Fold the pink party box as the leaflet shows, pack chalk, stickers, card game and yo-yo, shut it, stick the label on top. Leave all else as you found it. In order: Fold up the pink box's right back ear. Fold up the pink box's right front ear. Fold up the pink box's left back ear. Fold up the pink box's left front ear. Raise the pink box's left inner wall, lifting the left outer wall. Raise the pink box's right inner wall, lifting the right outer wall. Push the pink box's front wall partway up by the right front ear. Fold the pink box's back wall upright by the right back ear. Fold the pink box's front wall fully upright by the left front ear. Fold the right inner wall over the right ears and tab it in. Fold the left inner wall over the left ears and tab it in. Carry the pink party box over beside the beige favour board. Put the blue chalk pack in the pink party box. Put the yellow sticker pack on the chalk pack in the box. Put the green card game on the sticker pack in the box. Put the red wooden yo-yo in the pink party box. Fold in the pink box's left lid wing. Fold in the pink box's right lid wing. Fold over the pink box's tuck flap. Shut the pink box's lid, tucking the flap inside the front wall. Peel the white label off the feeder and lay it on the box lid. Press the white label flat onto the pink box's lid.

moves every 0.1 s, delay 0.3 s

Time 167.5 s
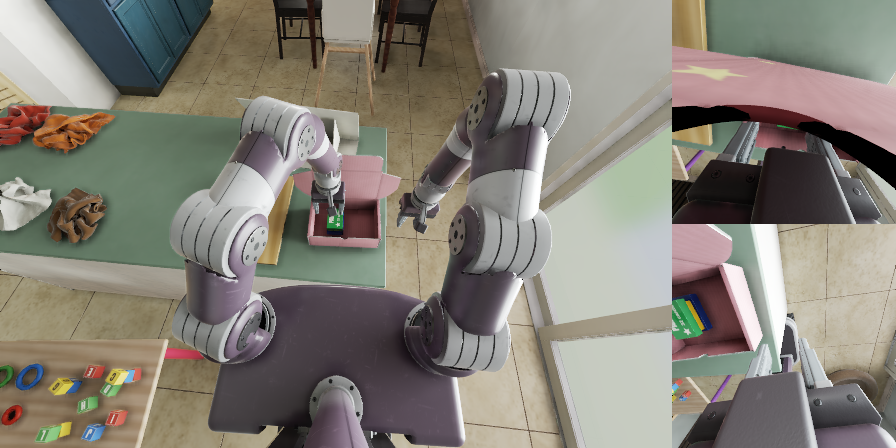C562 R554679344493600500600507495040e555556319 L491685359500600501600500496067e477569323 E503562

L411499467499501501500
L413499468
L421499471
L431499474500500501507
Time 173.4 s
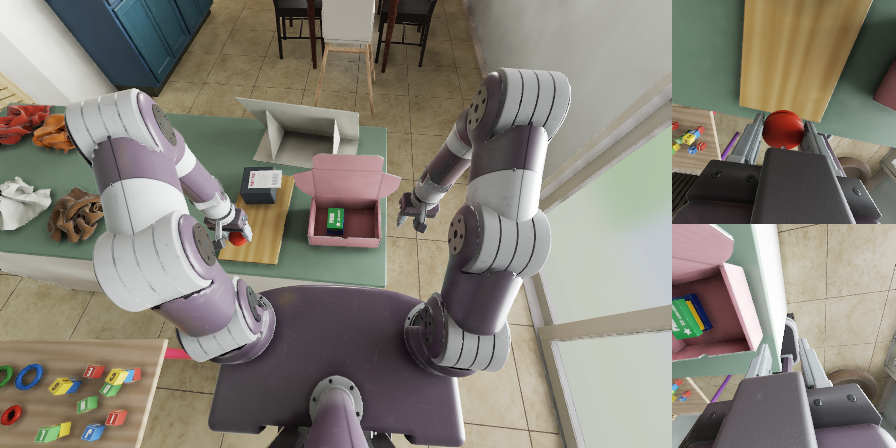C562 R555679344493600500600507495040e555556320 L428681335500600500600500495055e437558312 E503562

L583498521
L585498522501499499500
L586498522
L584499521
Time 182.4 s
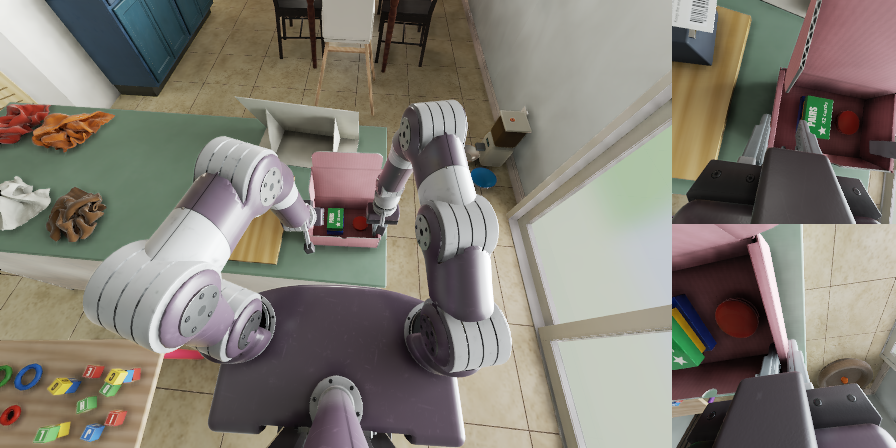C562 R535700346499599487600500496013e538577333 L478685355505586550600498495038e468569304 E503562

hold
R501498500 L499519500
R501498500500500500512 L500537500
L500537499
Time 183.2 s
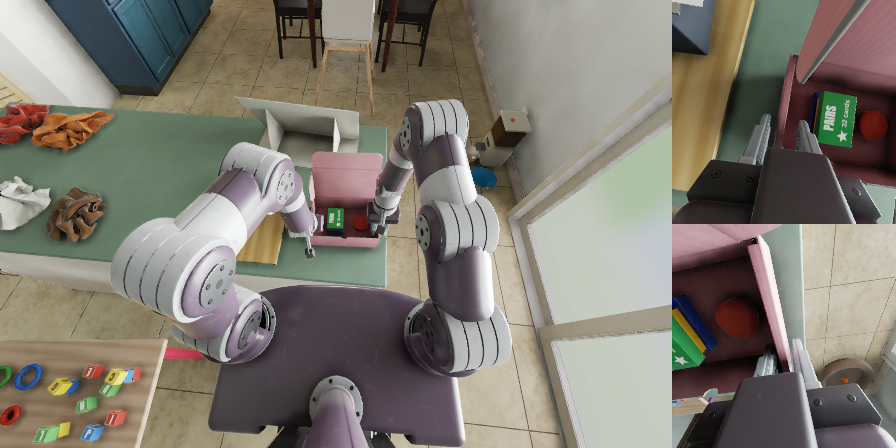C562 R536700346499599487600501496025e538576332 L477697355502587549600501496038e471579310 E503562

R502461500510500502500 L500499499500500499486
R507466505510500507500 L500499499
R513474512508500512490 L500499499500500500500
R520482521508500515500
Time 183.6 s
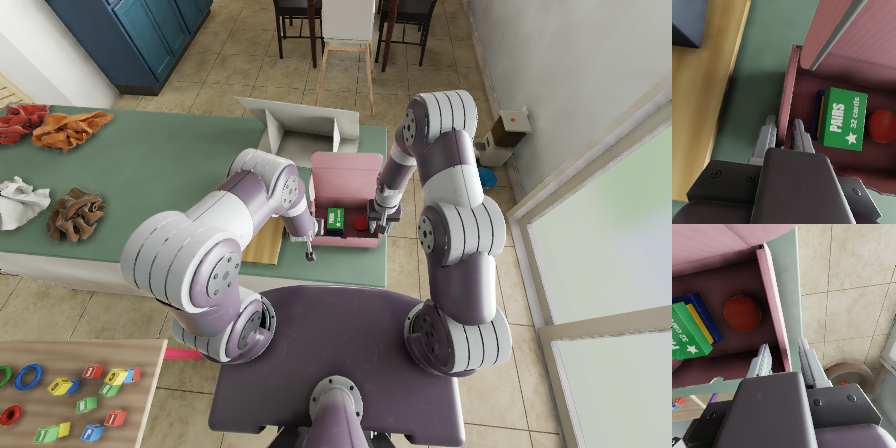C562 R536692346500600494600499496040e538568328 L477700354502587550600501496024e471582311 E503562

R525487527509500517469 L501499500500500500496
R528491529508499516500
R529494529507499514500
R529497530506500513500
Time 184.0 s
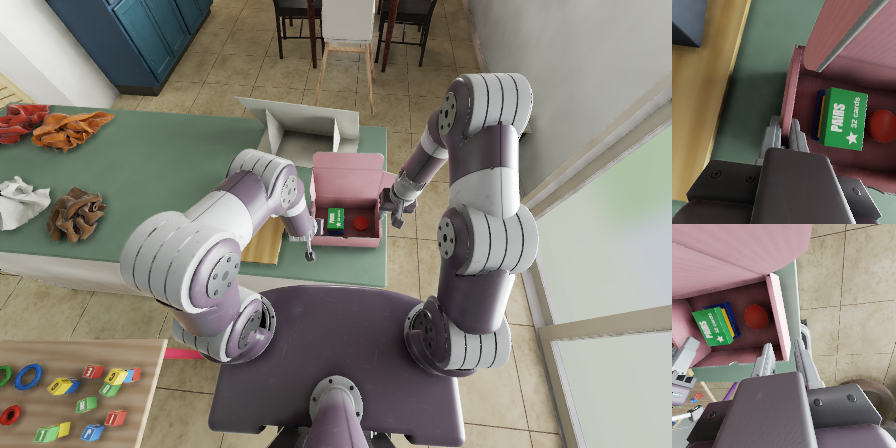C562 R541680352485599507599515496030e549559321 L477700355502587550600500496014e471582311 E503562

R527498533506500513500
R520497541505499513500
R511496546504499512500
R496498537502500508500
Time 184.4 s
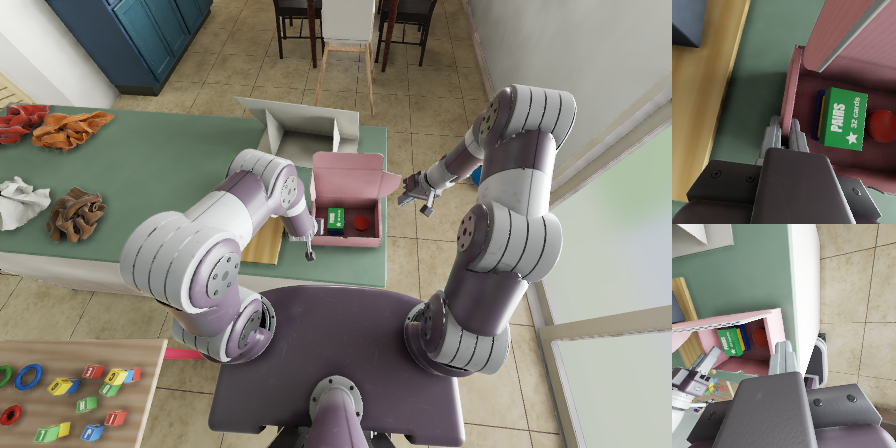C562 R553678364464592517593537499000e565564322 L477700355502587550600500496014e471582311 E503562

R483499523501500505500
R475499505
R475498491501500501500
R483498483502501500500
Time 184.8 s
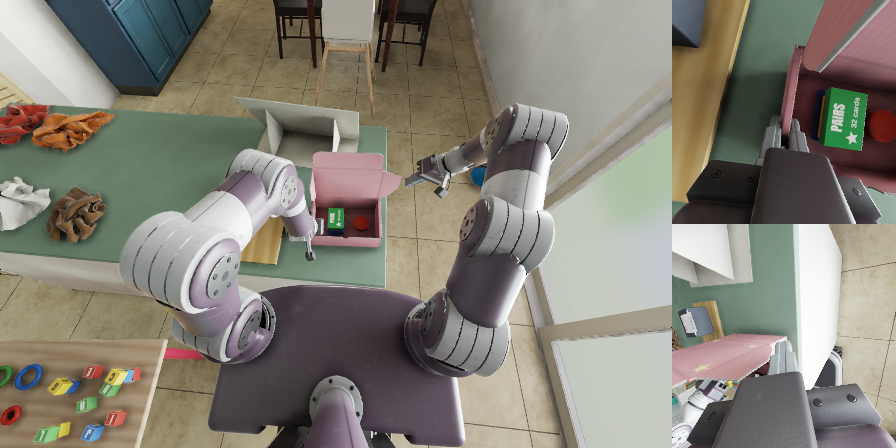C562 R558677382448583521585552502000e572576327 L477700354502587550600500496014e470582311 E503562

R491499480502501500500
R497500477502501500500
R499500475502500500500
R497500474503501500500 L499499499
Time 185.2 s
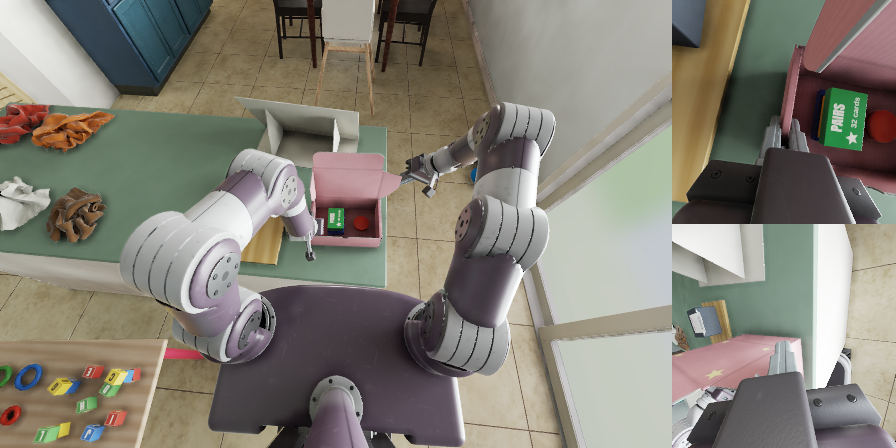C562 R550677381447582522584554503000e568574328 L477700354502587550600500496014e471582311 E503562

R494500474504501499500
R490500476504501499500
R485500479505501499500
R473500483511503498500
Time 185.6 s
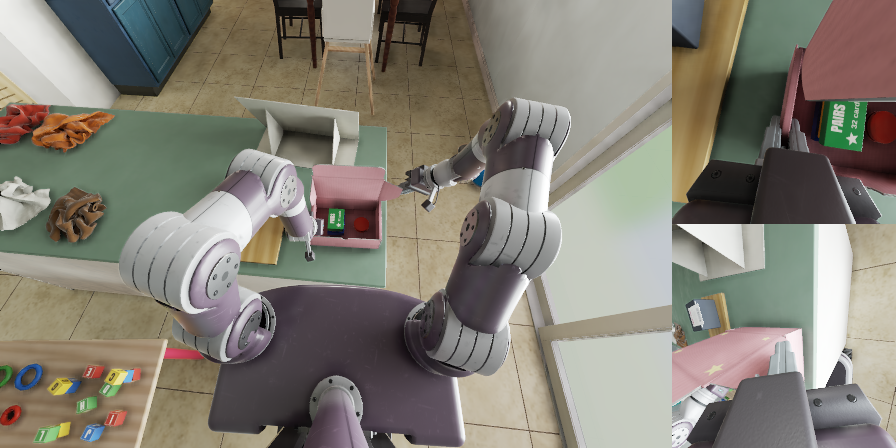C562 R548677371447581526584554504000e568570323 L477700354503587550600500495014e470582311 E503562

R464500486517505496500
R465501495514505494500
R469501506509504494500 L499499500500498500500
R469502520504502495500
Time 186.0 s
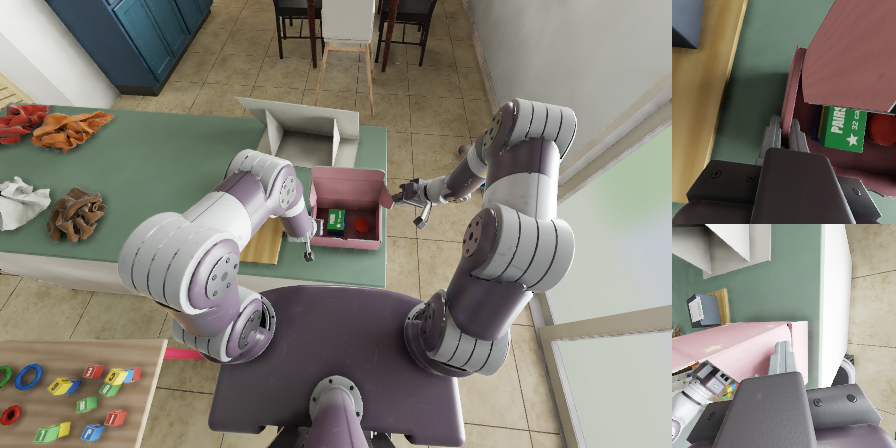C562 R541678363450579537586551507000e564567318 L477700354503587550600500494014e470582311 E503562

R470503529500501496500
R476502529495499498500
R484500523492498499500
R492499513495499499500
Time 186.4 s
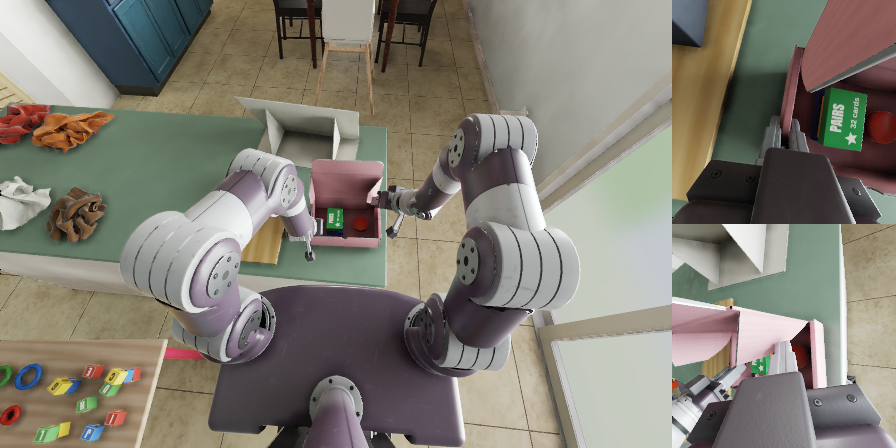C562 R529679365460576551590542508000e551568315 L477700355502587550600500496014e471582312 E503562

hold
R500498500500500500500
hold
hold
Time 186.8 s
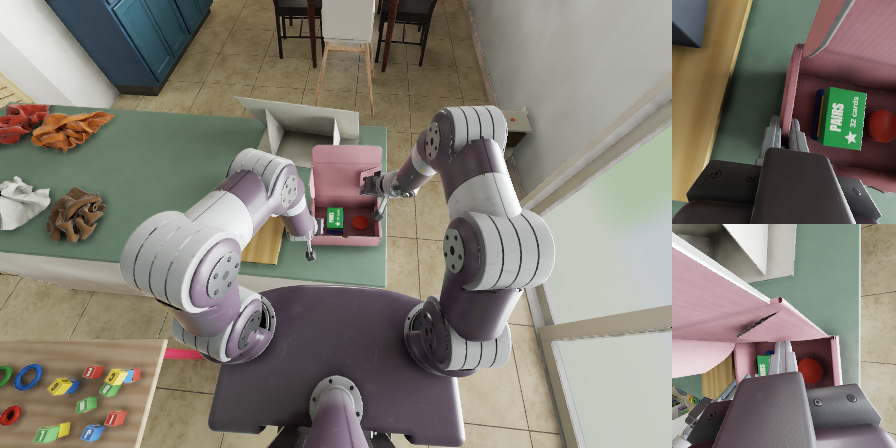C562 R522680374462582544592539506000e545569320 L477700355502587550600500497014e471582311 E503562

hold
hold
R500499500499500500500
R500499497498499500500
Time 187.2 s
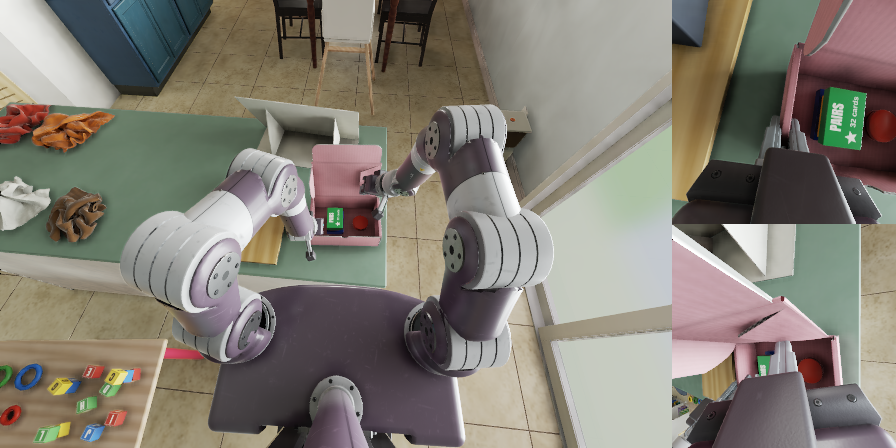C562 R522680375462582544592539505000e545569320 L477700355502587550600500497014e471582311 E503562

R499500482495499498500
R499497467493497496500
R496480462493486493500
R494462466496474490520
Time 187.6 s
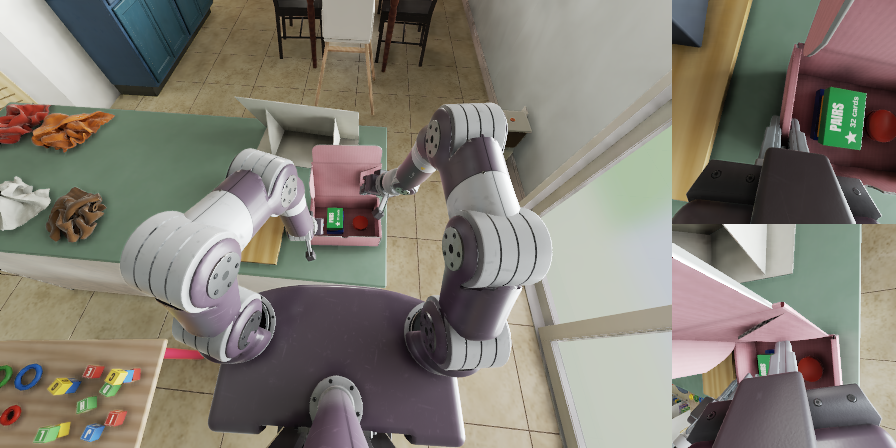C562 R522680374462583541592539505000e545569321 L477700355502587550600500497014e471582311 E503562

R492450478501467485500
R490446490507464481535
R490445499511461478500
R491446504514460476533
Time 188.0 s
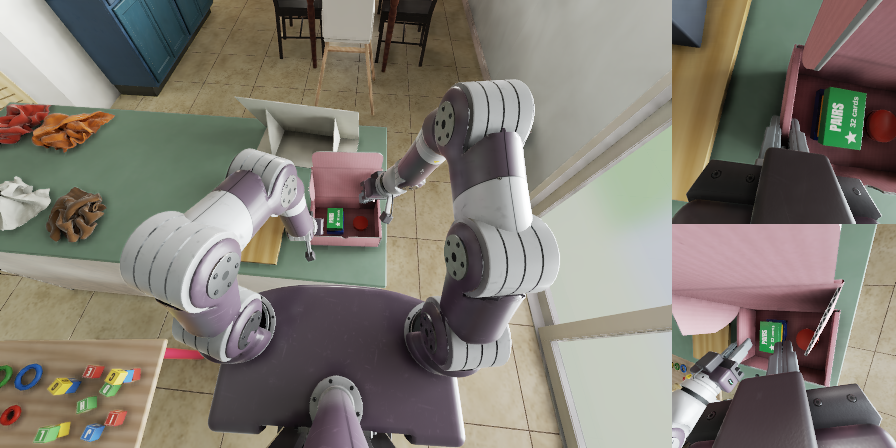C562 R520668360465590526592529527016e543557315 L477700355502587550600500496014e471582311 E503562

R493453511515459475500
R495460519515457475520
R498475526512459478500
R500492530509465483500
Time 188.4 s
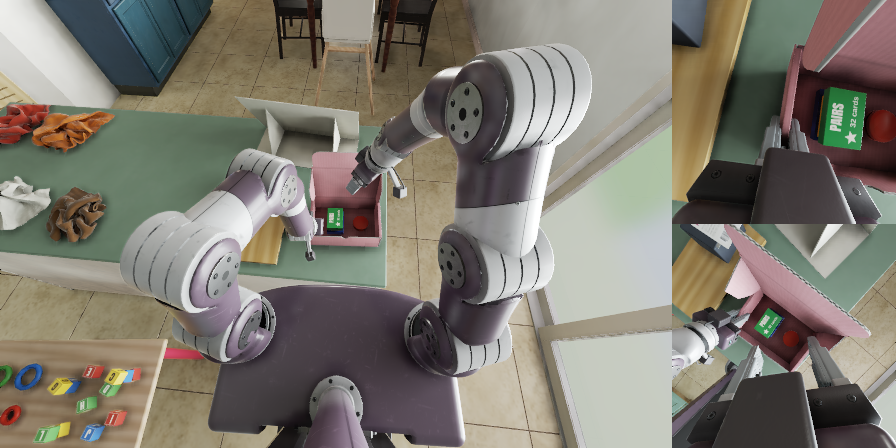C562 R516645361480594527565492575068e539540302 L477700355502587550600500496014e471582311 E503562

R500500523505476489500
R500501510502489495500
hold
hold
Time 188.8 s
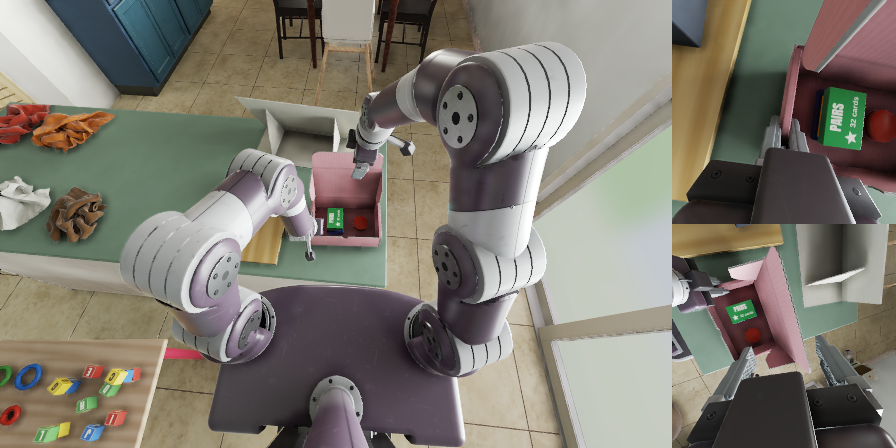C562 R516637373491594533509467594086e536540300 L477700355502587550600500496014e471582311 E503562

hold
R501499499
hold
R500499499 L501499500
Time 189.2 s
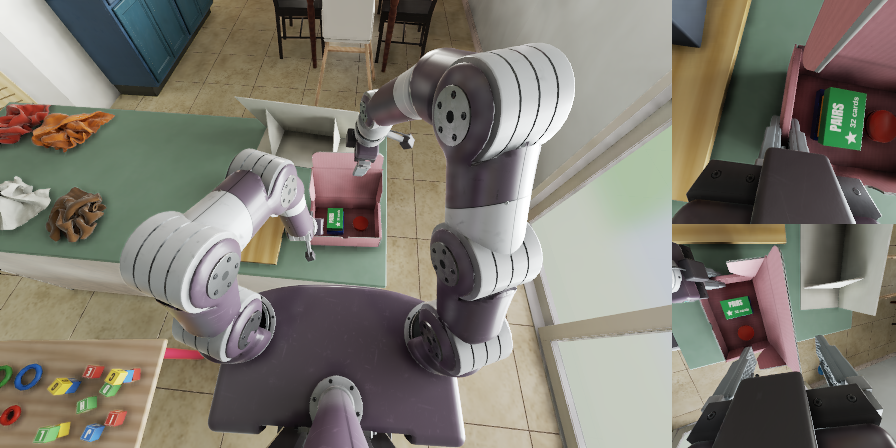C562 R516638374491594534503466594086e536541301 L477700355502587550600500496014e471582311 E503562

hold
hold
R500502499
R501517501
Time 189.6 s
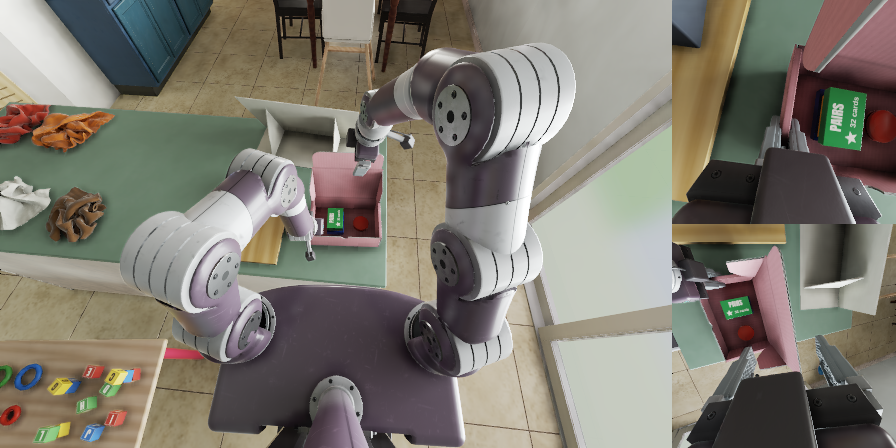C562 R516638374491594534504466594086e536541301 L477700355502587550600500496014e471582311 E503562

R502530503501499500500
R501525501
R501514498501500500461
R501505496508500501500
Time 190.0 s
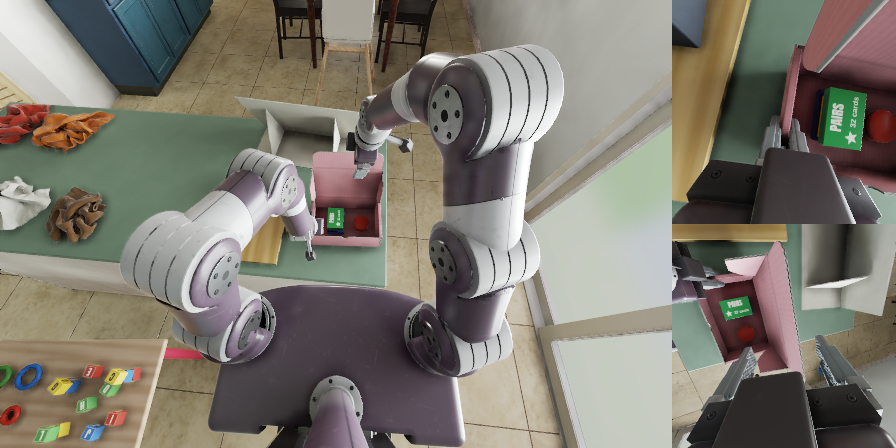C562 R516643374491594534503466594086e535542303 L477700355502587550600500496014e471582312 E503562

R502501496514499502500
R500499496511499502500
R499499497
hold
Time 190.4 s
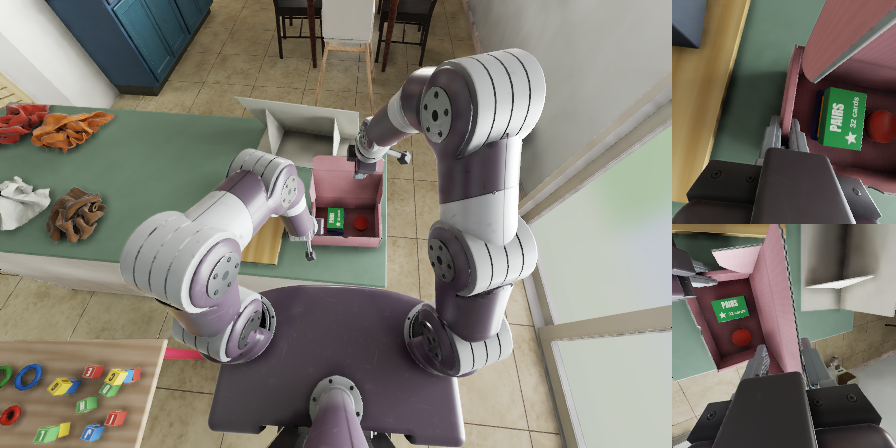C562 R516649374490591541503459591047e535544306 L477700355502587550600500496014e471582311 E503562

R499500499500500500500
Re503510490
R500499498
hold
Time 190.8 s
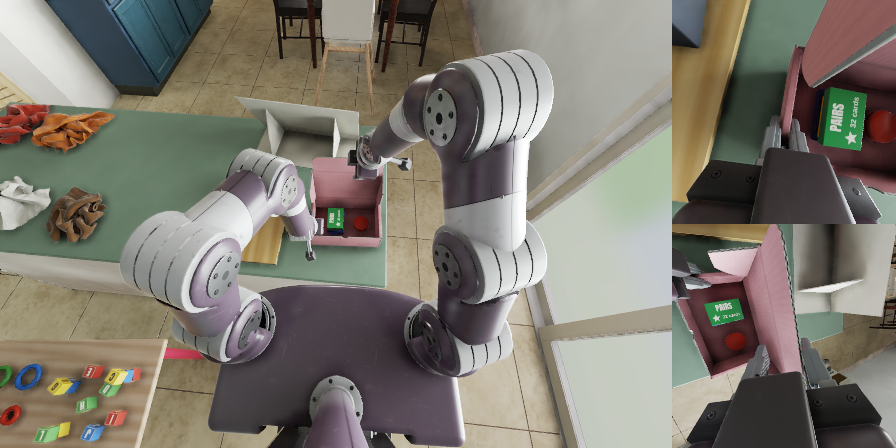C562 R516648374488588547503453588047e535544304 L477700355502587550600500496014e471582311 E503562

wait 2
R500499499501500500462
R500500499504499501500
R501501498508499501500
R501501499510499501497
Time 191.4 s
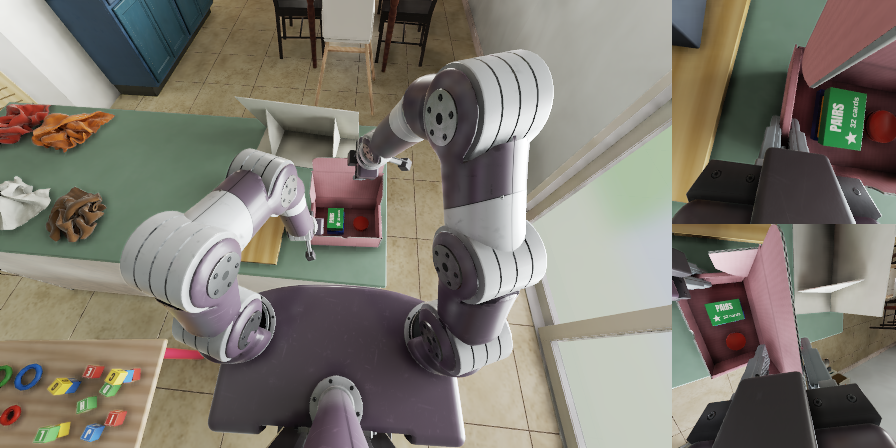C562 R516648373488588547503453588047e535544304 L477700355502587550600500496014e471582311 E503562

R501501498511499501500
R498501498510498502500
R495502499510498502500
R498502500511499501500
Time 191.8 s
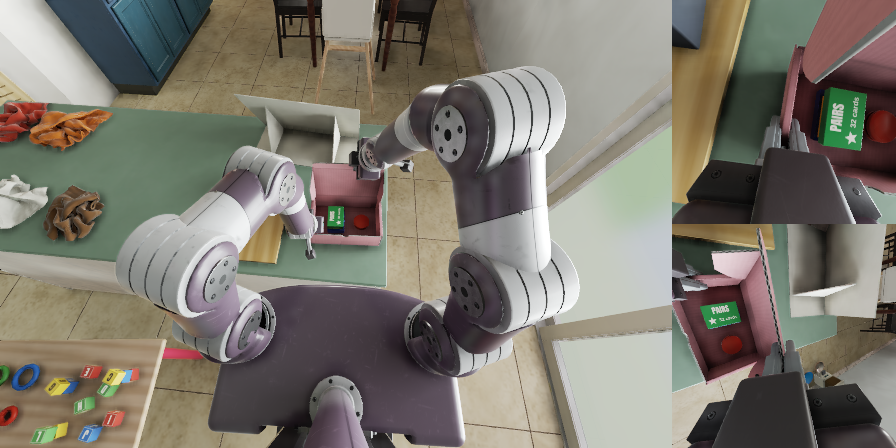C562 R516646373485583553502446584007e537546298 L478697355502587550600500496014e471580310 E503562

R500502500511499501500
R500503500514498501505
R500504500519497502500
R500505500521496502497
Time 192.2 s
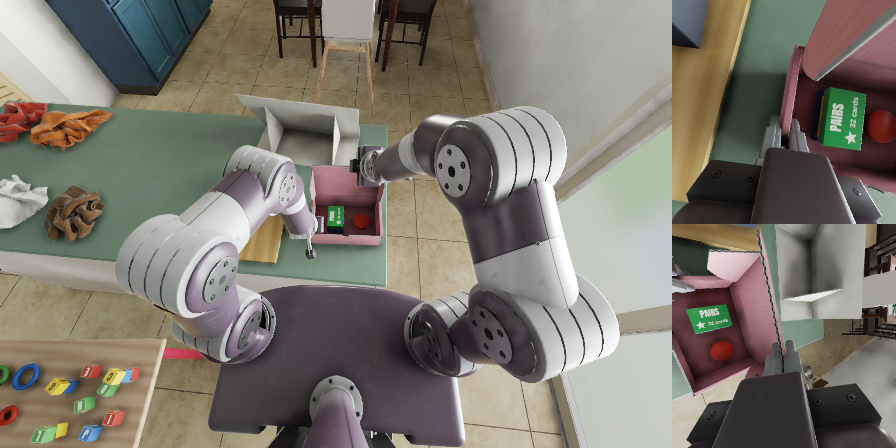C562 R516647373483575565502435576007e538550294 L478697355502586550600500496014e471580311 E503562

R501505499521496502500
R501504501522497501500
R501504500522498500500 L500500498
R501505501522498500500
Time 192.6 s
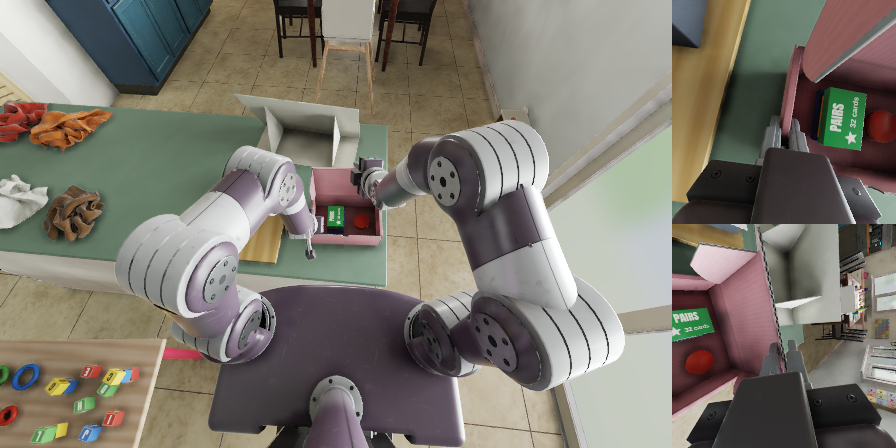C562 R516649373479556580501418558009e537555295 L478698355502587550600500496014e471580311 E503562

R502506502522499500500
R502507504528499500500
R502508504533500500500
R502507500524500500500e494549526
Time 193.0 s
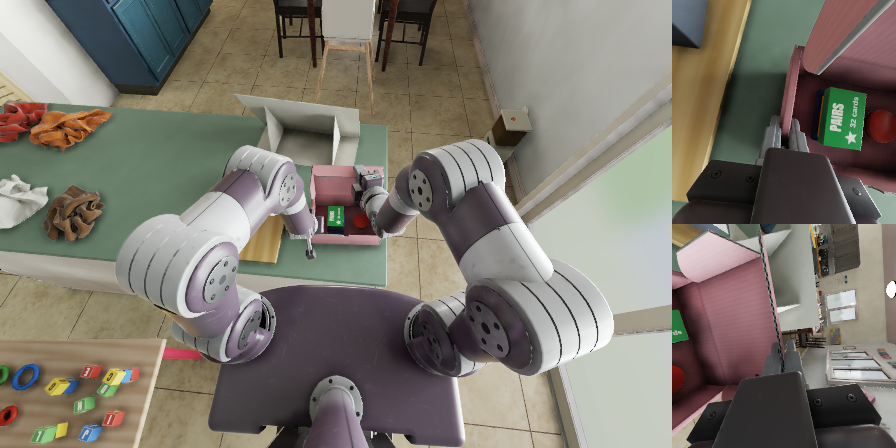C562 R516650374476529593500404530008e536568300 L478698355502586550600500497014e471580311 E503562

R502503497508500500500e497517515
R502497487491499500500 L501499498
R501491473477498500521 L501499497500499500510
R500481463467498501500 L501499497500499500508
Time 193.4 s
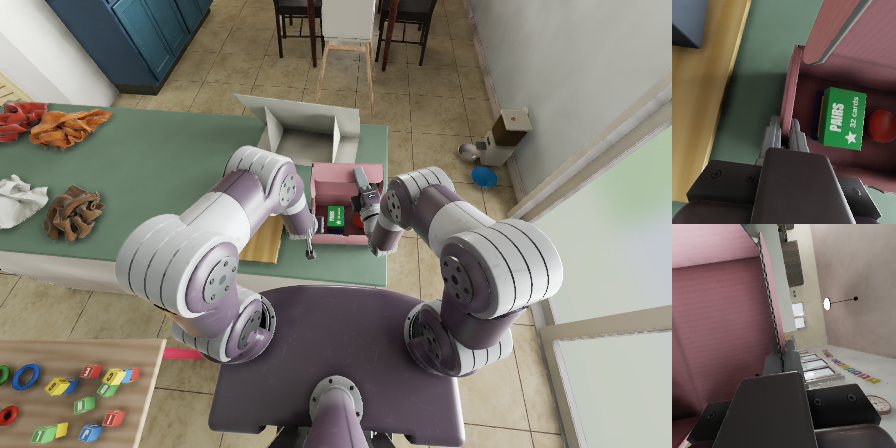C562 R516653375475492596500400491007e533590310 L478698355502586550600500496014e471580311 E503562

R499471459463499502535e511407454 L501497499500500500509
R500469471466501500500 L500490498500501499500
R500470490470503499505 L499482497500501497500
R499475501474504498500 L498475498499501496500
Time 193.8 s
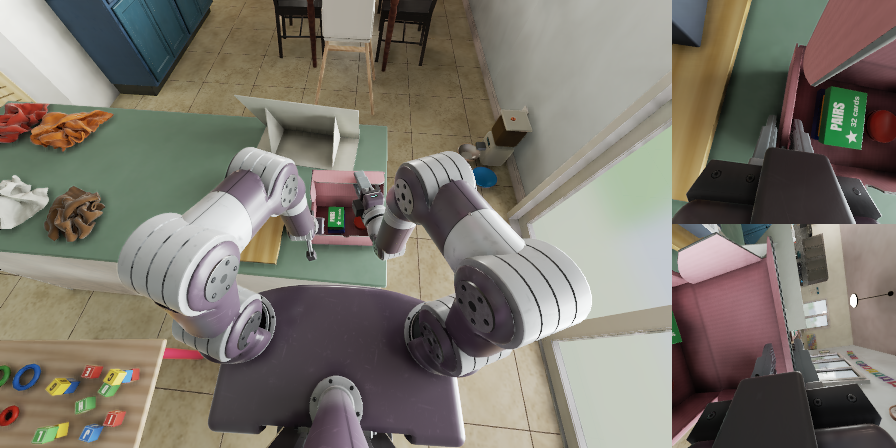C562 R516650366473519594500402520028e534571301 L478699354502586550600500497022e472581311 E503562

R499478505477504498500 L496470501500501495500
R500484513479503497500 L485479506500500491500
R501489521480503496500 L473493510499498488509
R500492521484503497500 L478502508499498491500
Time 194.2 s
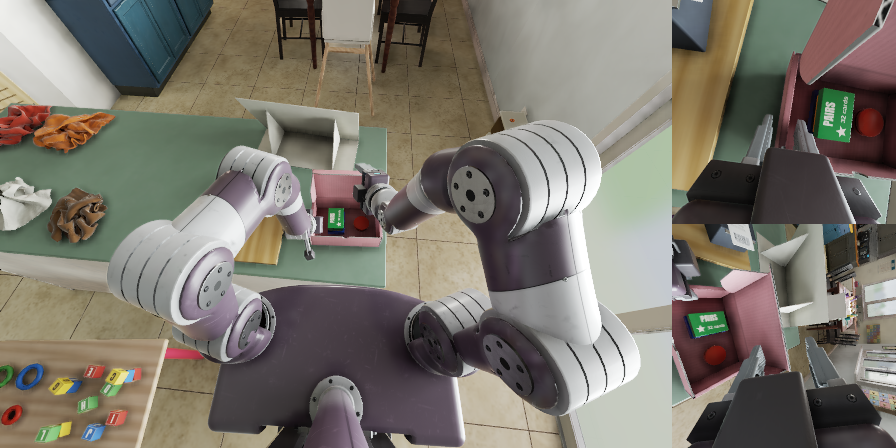C562 R516641359477558578502420560059e539545284 L478694354505586550600496496033e469577309 E503562

R497497516489502498500 L491504503
R497500512491501499500 L498503500
R502500511492502497500 L500503498
R504498512493503496500 L499502498
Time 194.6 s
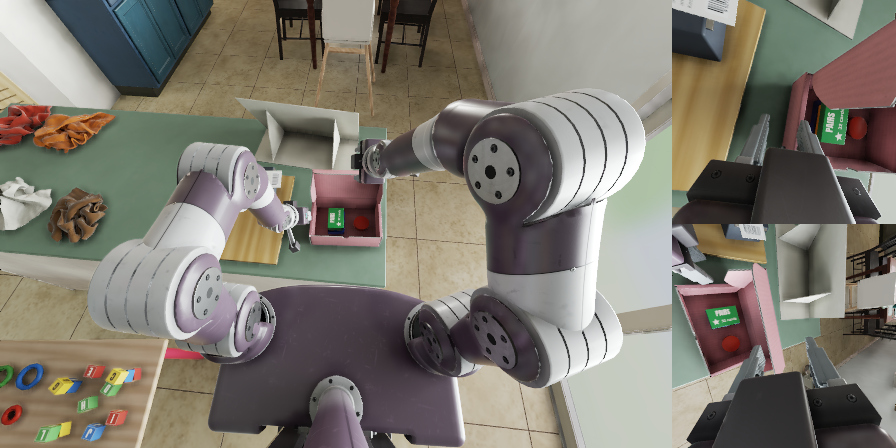C562 R516635367483579559502440580059e540540287 L471690357517585549598481497042e459574308 E503562

R503504514489503496500 L499503499500500500509
R500518517478503495500 L499505500
R499530510475502494500 L500506500
R499536492481501496500 L500506500
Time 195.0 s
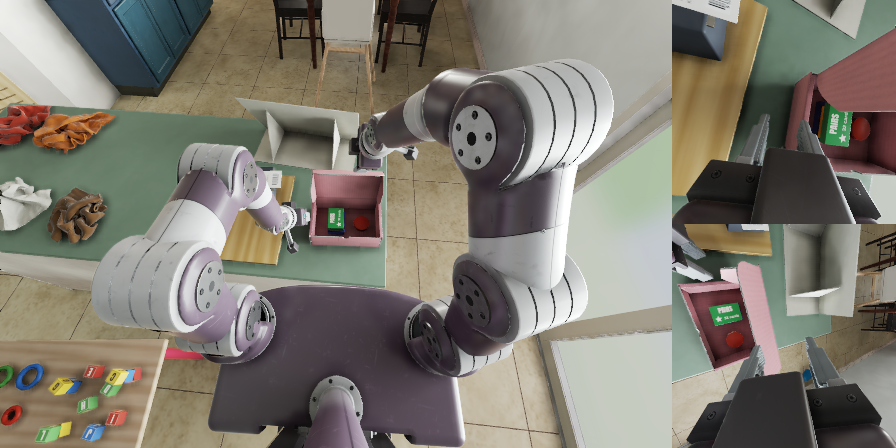C562 R516636373487586549502451587059e538540294 L469691357518585549598481497042e458575309 E503562

R500535478489501498500 L500505499
R500532478494500499500 L500506497
R500528487496500499500
R501522495 L500506498
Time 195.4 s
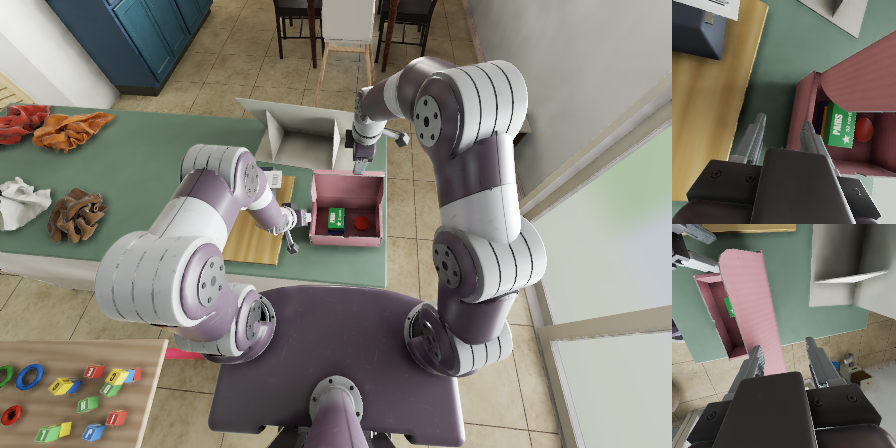C562 R516647375495598520503480598059e534549309 L470693357518585550598480497051e458577309 E503562

R501515499 L500506498499501502500
hold
R501502500
hold
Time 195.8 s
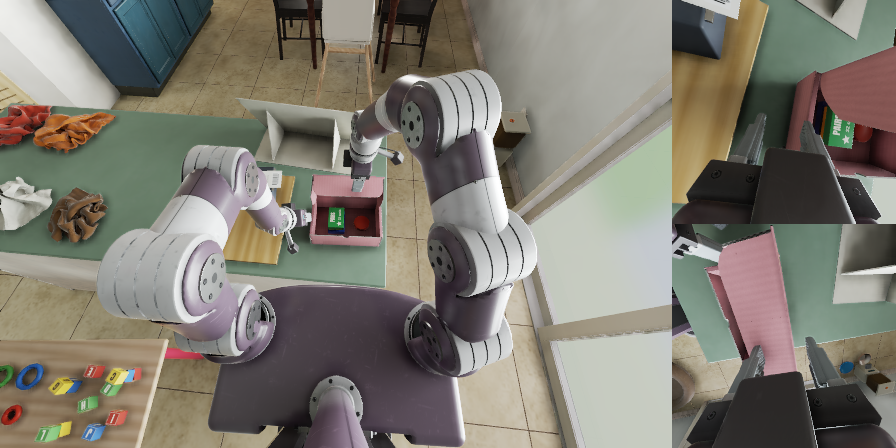C562 R516659370496599513503487599059e532554314 L470694358519584550598479498051e457578311 E503562

hold
L500504498
L501500499
L503496501499501502500
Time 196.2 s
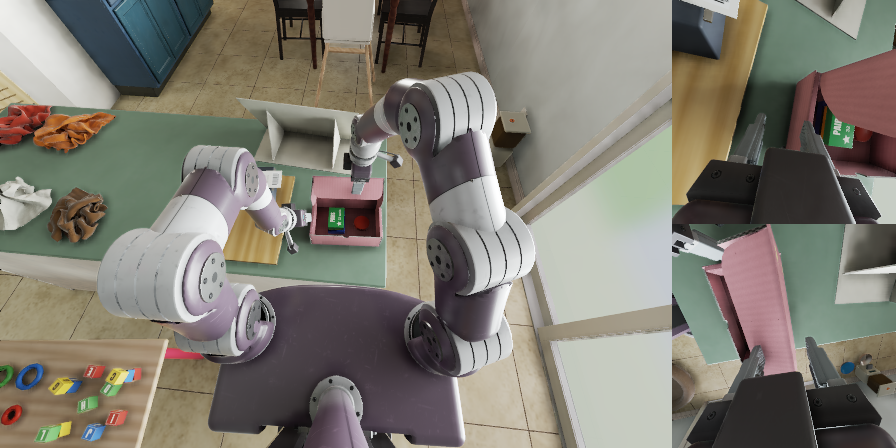C562 R516660370496599513503487599059e532555315 L470694358519584551598479497051e457578311 E503562

L504497501
L503499501
L502502499
R500500498 L502504499
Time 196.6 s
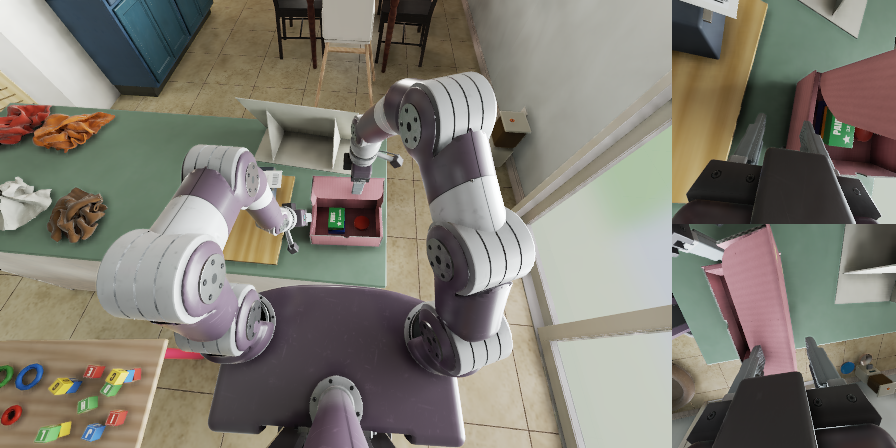C562 R516660370497599513503487599059e532555314 L470693358519585549598480497050e458577310 E503562

R501502493502500501500 L501506499
R502505488503500501491 L501507499
R503508482507500502500
R502511480510500503500
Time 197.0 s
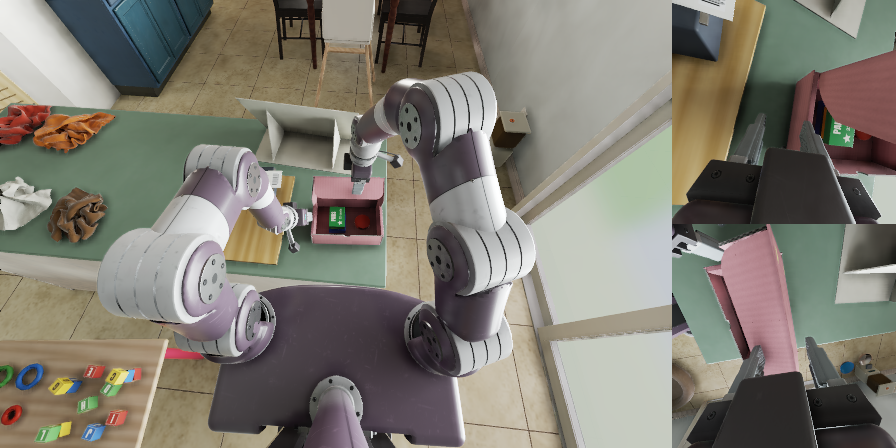C562 R516660370497599513503487599059e532555315 L471694359518585550598481497050e458578311 E503562

R502508487
R501503496502500501500
R501501500
hold
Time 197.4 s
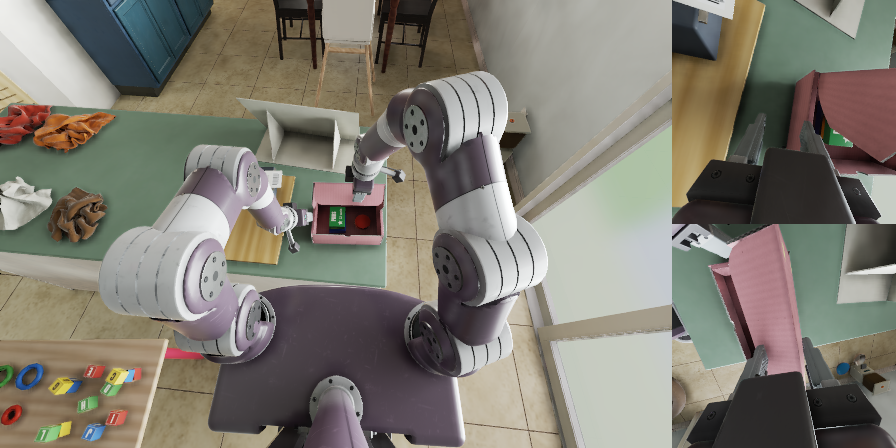C562 R517664363494597522503478597050e532552310 L471694359520584550598479496050e458578312 E503562

hold
R501501497503500500491
R501504493506499502500
R498506489508498504500
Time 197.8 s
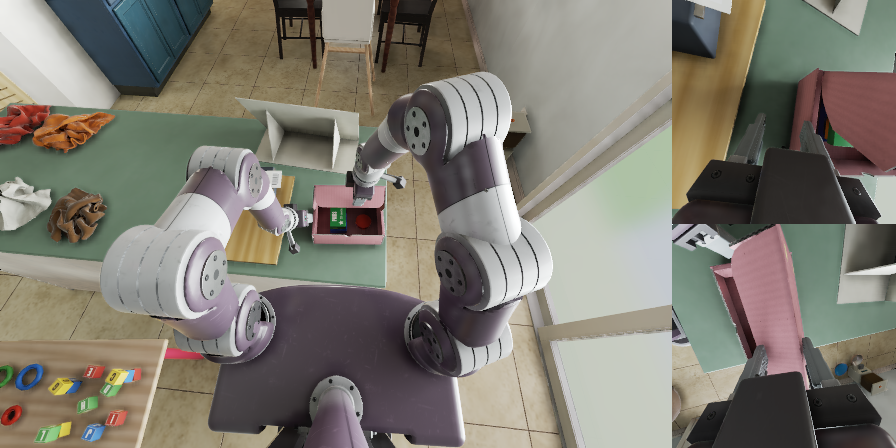C562 R517664361493597524504477597051e532552309 L471695358519585549598481496051e458579311 E503562

R499508488510499503500e498500499 Le500500499
R501509488510499502500e499504495 Le500500500
R501514486513499503500
R500521482518497505500
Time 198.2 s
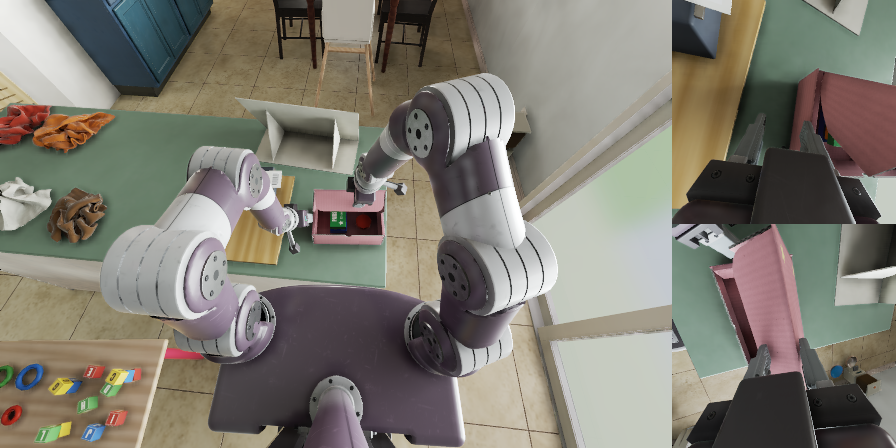C562 R516666359490595530503470595042e532551308 L470695358518585549598481497050e458579311 E503562

R499526481522496506500
R500528483522496505500 L501500499
R500525487519496504500
R500520490514497503500
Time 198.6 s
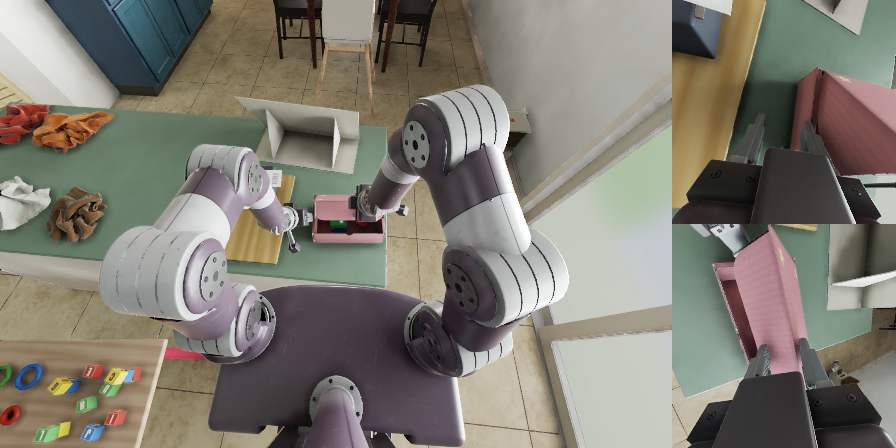C562 R516671353484586549503451587042e531555307 L471694358518585550598481496050e458578311 E503562

R500515493509498502500
R500512496
R500515492492500499500
R500518485478502497500e502484492 Le500500501
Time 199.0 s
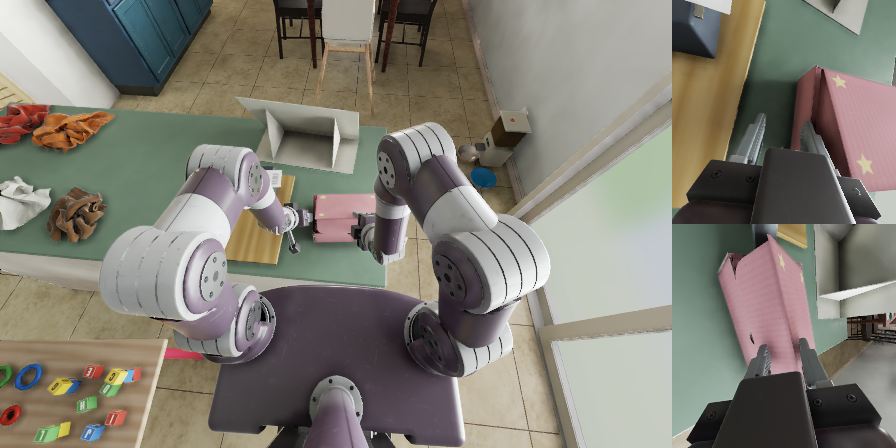C562 R516681347476568569502429571043e527573313 L471695358518585549598481497051e459578311 E503562

R500521480470504496500
R499525478468504495510
R498513490475503495518 L498492501
R499511491480502495500 L494481500
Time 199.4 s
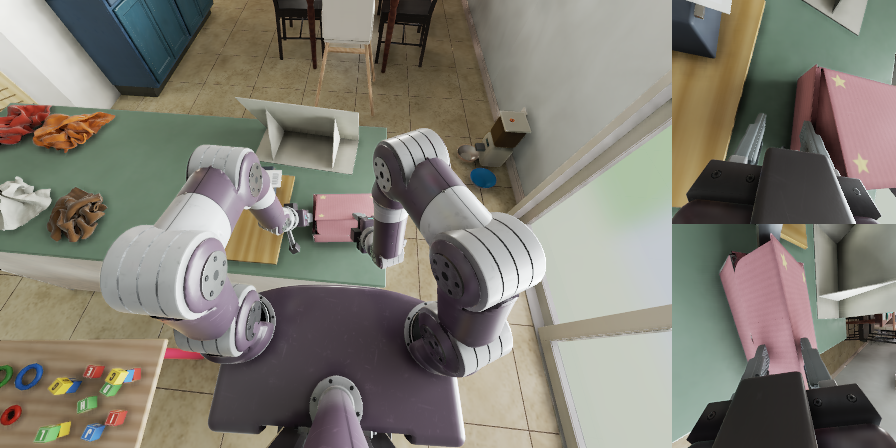C562 R516682347478571567503432573046e526573313 L470695358518585550598481497050e458579312 E503562

R500512493487501496500 L492472493503501504500
R500513496 L493468482509502510500e504476471
R500511497e498507505 L493471486514500510490e506481480
R500509498e500508503 L491479504515497504500e502492497
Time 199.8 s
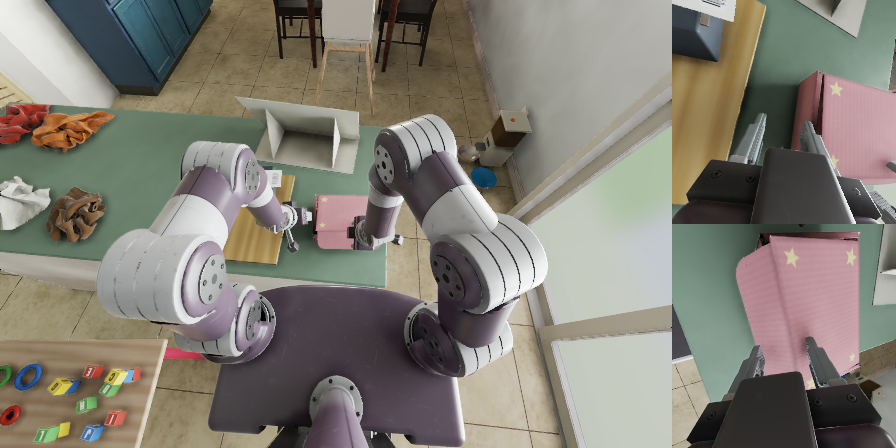C562 R516691339487593536503465593060e526568313 L470691358518585549598481496051e458575310 E503562

R500503498497500500500e501501502 L490488519513491496488e499503506
R500494498494501499500 L490494523510483489500
R500488499492501499500 L493497518507483488500
R500485500492500498500 L496497509504488491500
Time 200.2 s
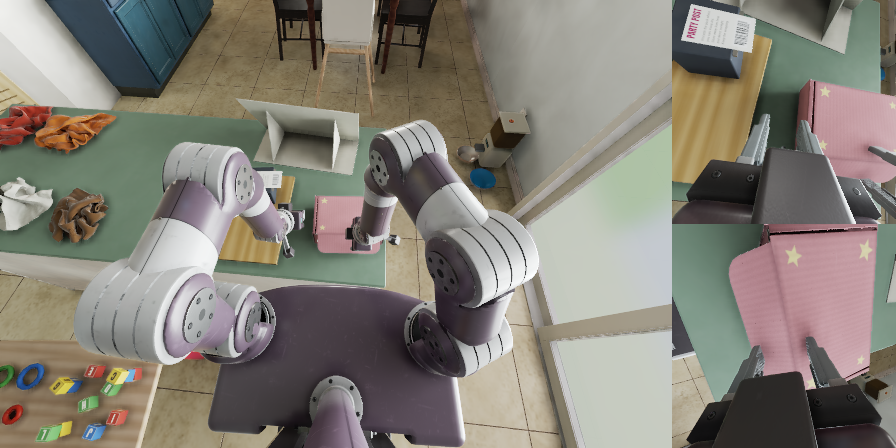C562 R515695341489593534503466594061e524572316 L466681356509577564600493495041e458569304 E503562

R501486500491500497500 L498497504503492494500
R500487501491501497500 L498499504503494495500
R499488502491501497500 L498500505502494495500
R497489502491500498500 L498499505502494495500
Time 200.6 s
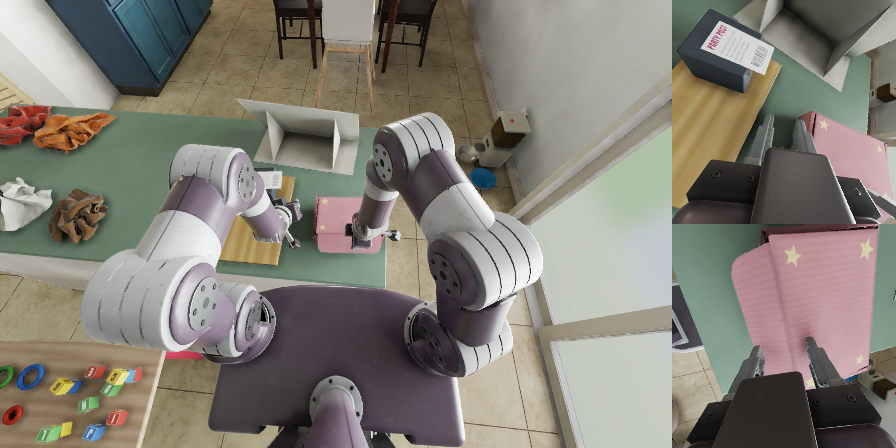C562 R516691339491597525503475597060e525567313 L463679362505568573596478514030e458572305 E503562

R499489503491500497500 L498499505503493495500
R499485512484500493500 L496499509504487488500
R498480522476500490490 L494498514506480480500
R498484519481500493500e498510512 L493499517508478476500e501512513
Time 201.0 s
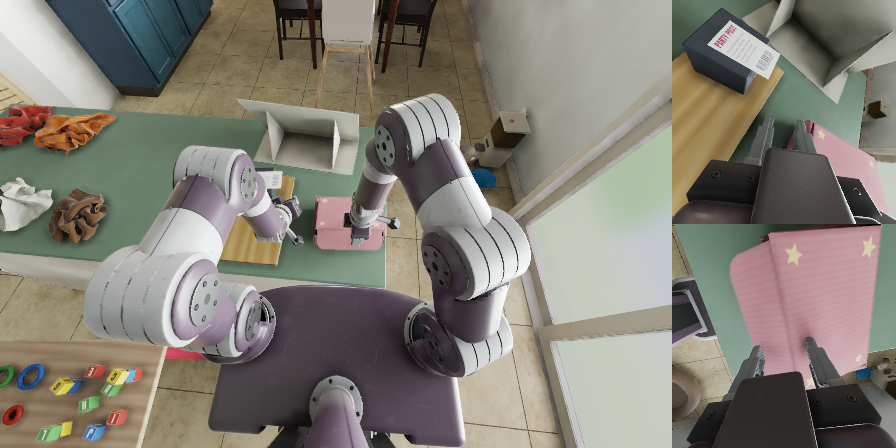C562 R516686340495599511503489599060e525562315 L461679365503565576593470522030e458574306 E503562

L493500517509478476500e501513514
L494501513510481477500
L496500511512485480500
L496502511513487481500e501523513
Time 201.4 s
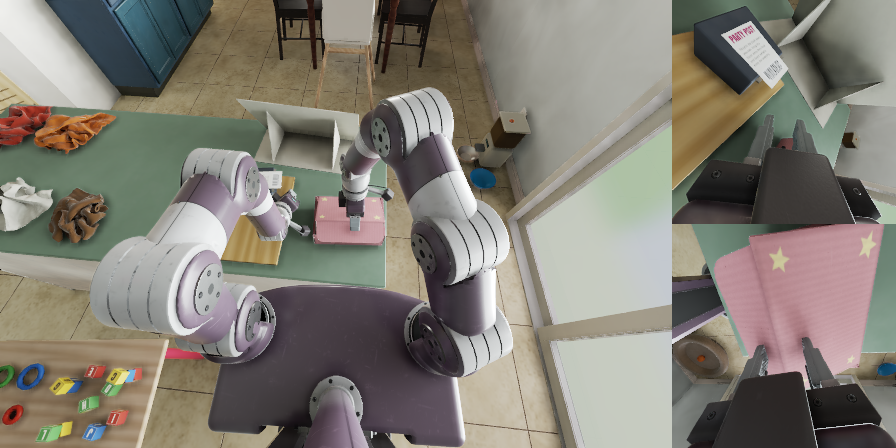C562 R515679347506599485503515599050e525564320 L459679371499558581573445540030e459577309 E503562

Re500502501 L495506511513487480500e501527516
L495511512515487477500
L495514513518488474500
Re500501502 L497514508519491476500e501547511
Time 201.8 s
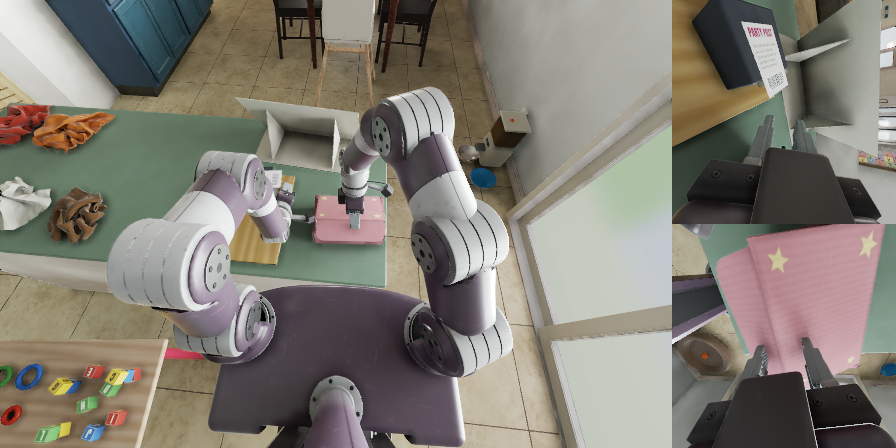C562 R515678347506599484504516599050e525563320 L457678377495545589541420543030e459584314 E503562

Re500500502 L499512502519494480500e502546509
L500510500519496482500
L500508499519498484500
L500505498512499490500
